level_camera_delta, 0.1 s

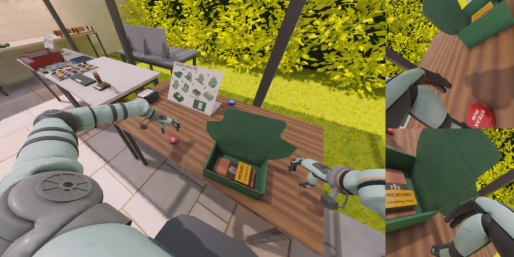R 339 439 184, 0 100 5, -8 -5 100, 39, tips 13 14 104, 18 65 106, 4 65 105. L -143 526 492, 9 100 1, -98 9 -17, 71, tips 13 2 105, 18 -81 105, 3 -82 105. Base. Head 26 42. Camera 621, -2 72 69, 100 3 0

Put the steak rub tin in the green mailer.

R500500500500500500499t500500500i500500500m500500500 L500503500t500500500i500500500m500500500
